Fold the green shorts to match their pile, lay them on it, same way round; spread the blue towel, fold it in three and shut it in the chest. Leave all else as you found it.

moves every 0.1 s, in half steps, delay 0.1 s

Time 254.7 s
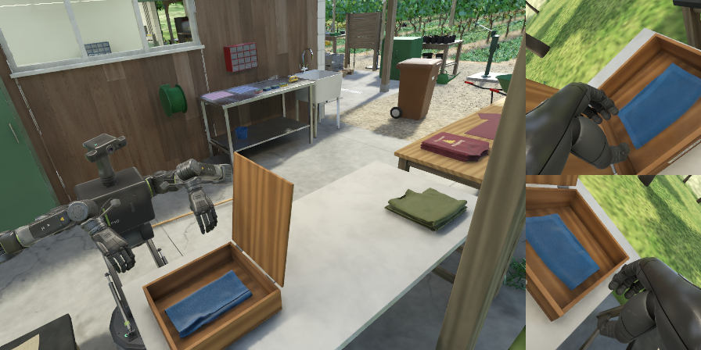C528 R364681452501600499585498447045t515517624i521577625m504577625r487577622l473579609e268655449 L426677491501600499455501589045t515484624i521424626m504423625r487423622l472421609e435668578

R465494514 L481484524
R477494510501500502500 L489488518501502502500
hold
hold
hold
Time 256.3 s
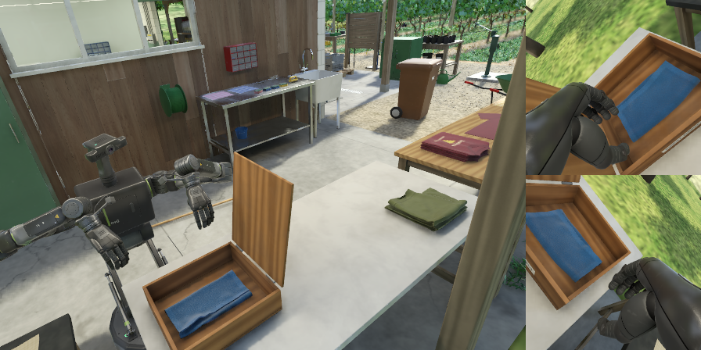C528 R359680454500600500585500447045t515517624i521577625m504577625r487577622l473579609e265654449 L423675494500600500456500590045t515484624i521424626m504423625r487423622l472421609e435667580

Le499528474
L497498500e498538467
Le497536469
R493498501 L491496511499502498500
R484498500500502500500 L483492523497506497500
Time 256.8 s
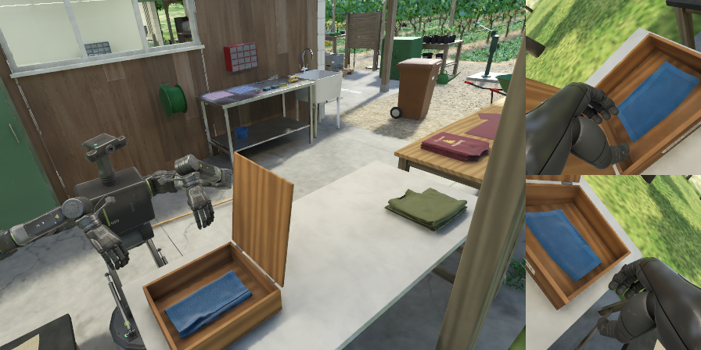C528 R359680454500600500585500447045t515517624i521577625m504577625r487577622l473579609e264654449 L423675494500600500456500590045t515484624i521424626m504423625r487423622l472421609e435675574

R476498500 L475486535496508498500
R472498501500504500500 L471484540496510498500
R469498500500504500500 L470484542494510500500
R467500499500504500500 L471484543495512497500
R467500499500504500500e467496505 L472484545493512498500
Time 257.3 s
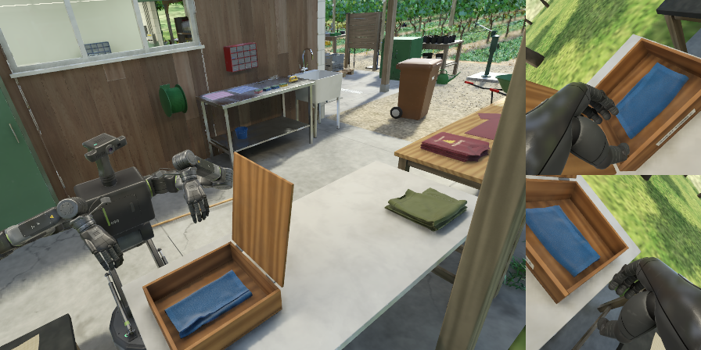C528 R353680454500600500584500445045t515517624i521577625m504577625r487577622l473579609e259655449 L417672503501600496464505593045t515484624i521424626m504423625r487423622l472421609e437675580

R465500499500504500500e469498503 L475482548493514498500e505498540
R463498500500504500500 L476480549493514498500
R462498498500506500500 L478476551493514498500
R459500498 L481476548493514498500
R459500498500506500500 L485476547493516498500
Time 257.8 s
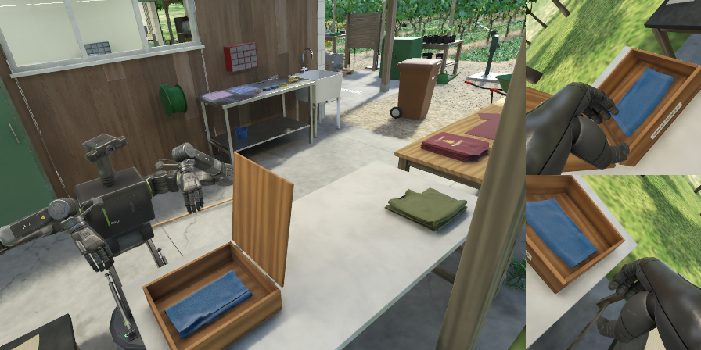C528 R345681453500600500581500442045t515517624i521577625m504577625r487577622l473579609e251656450 L412667514503599490474511596045t515484624i521424626m504423625r487423622l472421609e437675590

R459498498500506500500 L488476547490518498500
R457498500500506500500 L494474548485522497500
R456500498500506500500 L499474548480524498500
R455500499 L506472547476528500500
R455500497500506500500 L511470546474528501500
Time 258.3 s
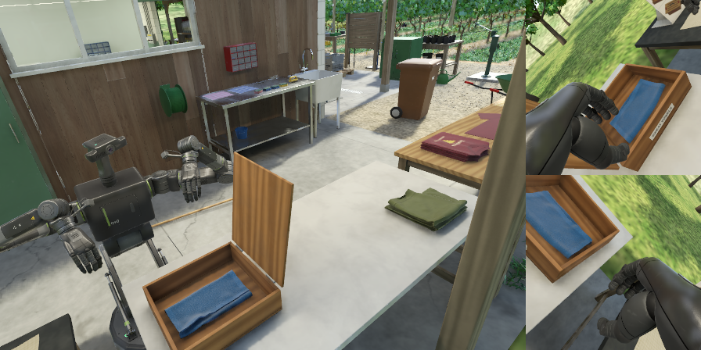C528 R335681453500600500579500438045t515517624i521577625m504577625r487577622l473579609e242658451 L411662524501597476492524597045t515484624i521424626m504423625r487423622l472421609e437678603

R453498498 L516470547473530499500e486530573
R455498497501506502500 L519470544473530499500e484530567
R453500498501506502500 L524470543473530499500
R455500499500506500500 L528468542473528499500
R455500499500506500500 L530470541473528499500
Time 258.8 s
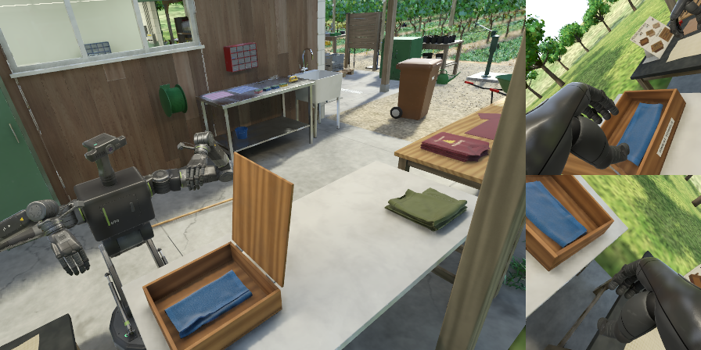C528 R325681452500600500576500435045t515517624i521577625m504577625r487577622l473579609e233661454 L416655533494590456514544589045t515484624i521424626m504423625r487423622l472421609e433685620

R453498498500506500500 L528470539473530499500
R455500497500506500500 L530472538473530499500e486518530
R455500497500506500500 L531474536471528503500
R456500498500506500500 L533476535471528509500
R456500498498506501500 L534478534469528513500
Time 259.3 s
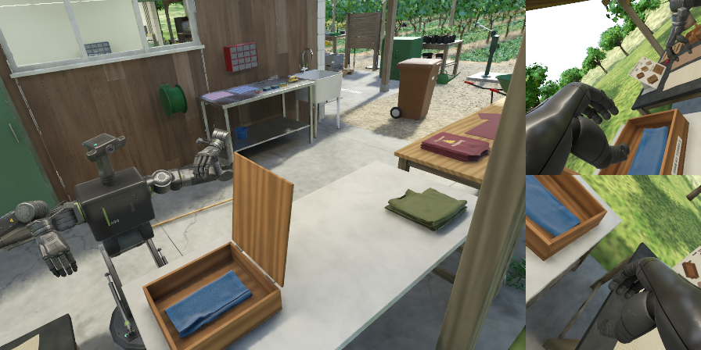C528 R315681452500600500572500431045t515517624i521577625m504577625r487577622l473579609e225665458 L423648542480577440532563571045t515484624i521424626m504423625r487423622l472421609e430691626

R458500497 L536480533471528515500
R459500495501504502500 L537482531472526513500
R461500497500506500500 L539482530472524513500
R462500498500506500500 L538482528472524513500
R462500498500506500500 L538482526474524512500
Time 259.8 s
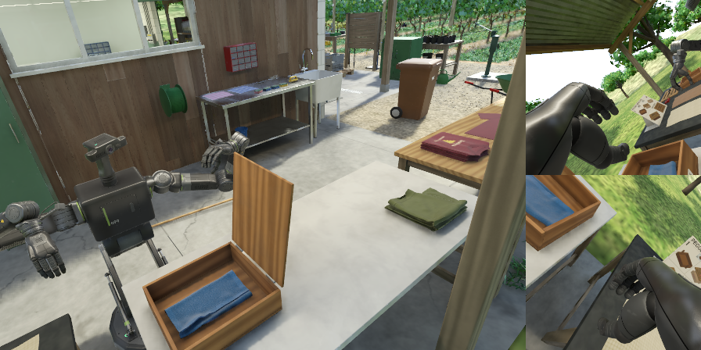C528 R305682451500600500569500428045t515517624i521577625m504577625r487577622l473579609e217668462 L431643549458558430536581546045t515484624i521424626m504423625r487423622l472421609e432701615

R465500499 L536484524475524511500
R466500497500504500500 L537484521477522510500
R469500498500504500500 L535486520478520511500
R469500498500504500500 L534486518479518510500
R472500498 L533488517481516508500
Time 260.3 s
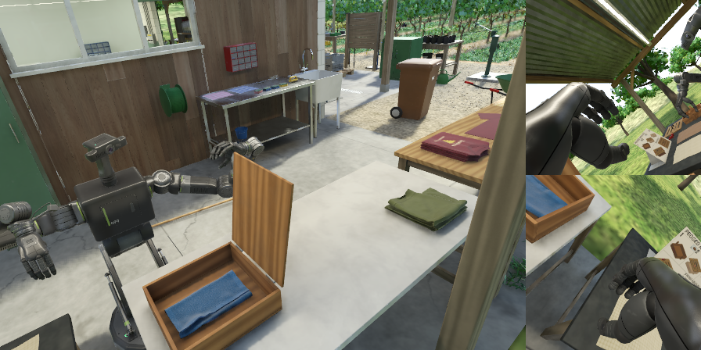C528 R298682450500600500567500426045t515517624i521577625m504577625r487577622l473579609e212671466 L440639554442540429534591523045t515484624i521424626m504423625r487423622l472421609e434702605

R473498499500504500500 L530488516482516507500e506496452
R482498500 L519492510487512506500e505498459
Le502500475
hold
L498498501
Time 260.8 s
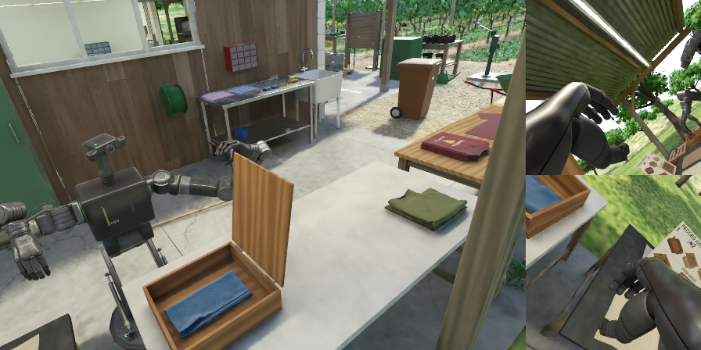C528 R294682450500600500566500424045t515517624i521577625m504577625r487577622l473579609e209672468 L444637556434530431532594512045t515484624i521424626m504423625r487423622l472421609e435702598

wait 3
R499498498
hold
R499500498
hold
hold
R498498501
B501501500
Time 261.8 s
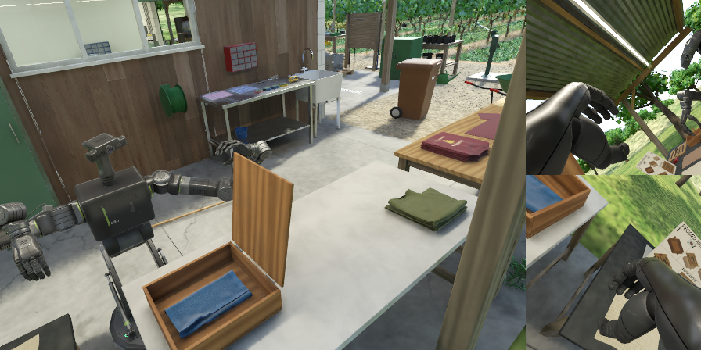C528 R295682450500600500566500425045t515517624i521577625m504577625r487577622l473579609e209672468 L444638556434531431532594512045t515484624i521424626m504423625r487423622l472421609e435702598

B505507498
B513518495
B522530492
B529540491
B534547489
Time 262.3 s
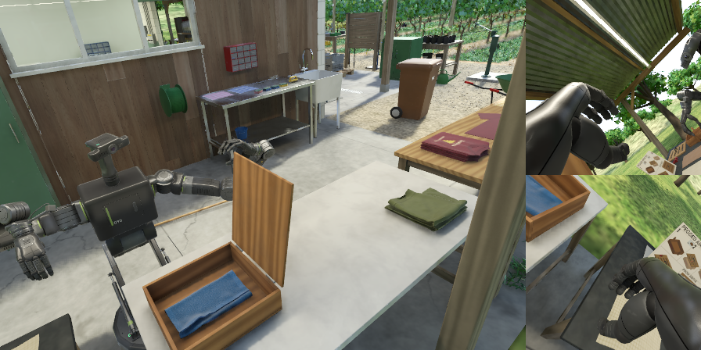C528 R302682450501600500564499424045t515517624i521577625m504577625r487577622l473579609e221672470 L452637554434531432532594511045t515484624i521424626m504423625r487423622l472421609e449702596

B538551488
B540553486
B538551487
B535547488
B530540490
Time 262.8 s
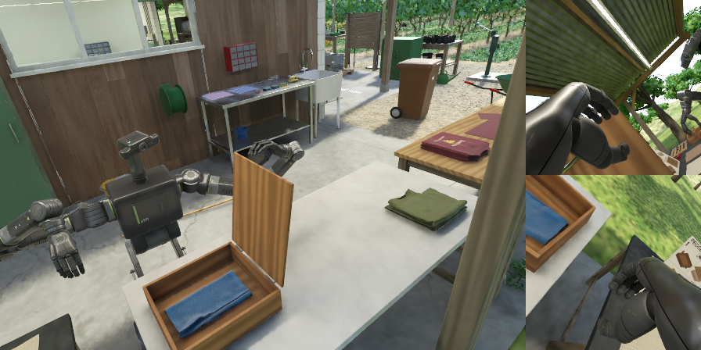C528 R331682450500600500561500421045t515517624i521577625m504577625r487577622l473579609e249672473 L486638547430531435532594510045t515484624i521424626m504423625r487423622l472421609e482702589

B523532492
B515521495
B507510498
hold
hold
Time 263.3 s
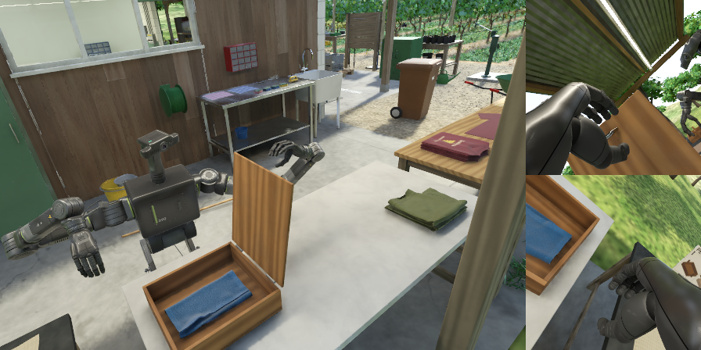C528 R343682450500600500559500420045t515517624i521577625m504577625r487577622l473579609e259673475 L500638543429530436532594509045t515484624i521424626m504423625r487423622l472421609e494702586

hold
hold
hold
hold
hold
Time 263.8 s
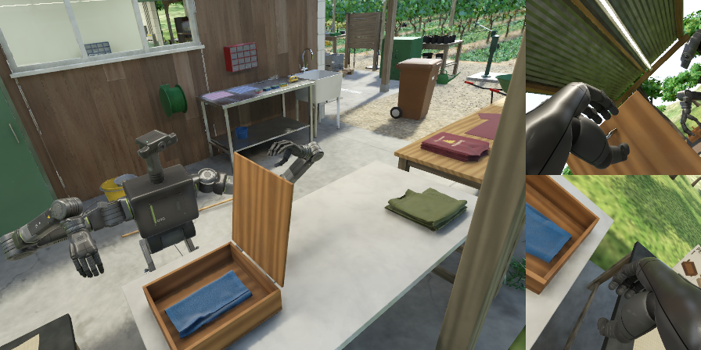C528 R343682450500600500559500420045t515517624i521577625m504577625r487577622l473579609e259672474 L500638543429531436532594509045t515484624i521424626m504423625r487423622l472421609e494702586

hold
L502496490498500501500t500495500i500504499m500504500r500504500l500505500
L508494482497502503500t501493500i500505499m500502500
L515492471497504505500t500499500i500502500r500502500l500502500
L515490469495504507500t500498500i500501500m500501500r500501500l501501500
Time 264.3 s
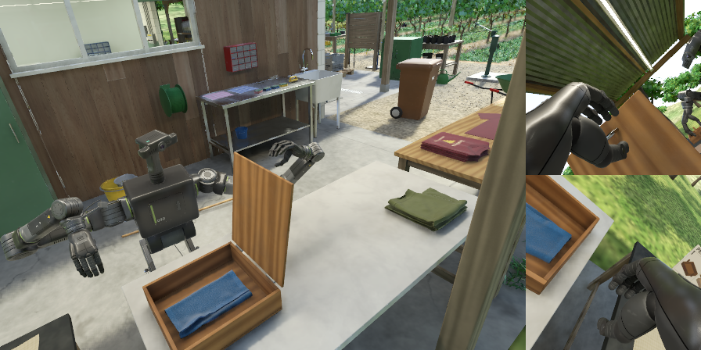C528 R342682450500600500559500420045t515517624i521577625m504577625r487577622l473579609e259672474 L501637541428529436531595508037t515479624i521427625m504426625r487426622l472425609e494700583

L514490464494504508500t501488498i500506499m500504499
L513490463494502508500t500499500i500501500m500501500
L512492458494504508500t500492499i500504500m500503500
L512492458494504508500t499506501i500497501m500500501
L509492455492504509500
